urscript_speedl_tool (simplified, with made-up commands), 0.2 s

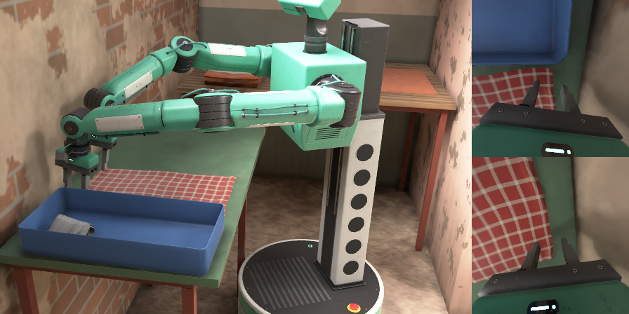R -428 686 1474, -16 99 2, -97 -16 17, 44. L -445 695 1316, -13 99 2, -93 -13 34, 44. Base. Camera 731, 1 41 91, 100 -2 0

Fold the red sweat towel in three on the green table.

right: speedl(in_tool([-0.016, -0.029, -0.107, 0.04, -0.01, 0.00]), a=5)
right: rq_move(153)
left: speedl(in_tool([-0.010, -0.029, -0.106, 0.06, 0.02, 0.00]), a=5)
left: rq_move(153)
set_base([0.000, 0.000, 0.00])
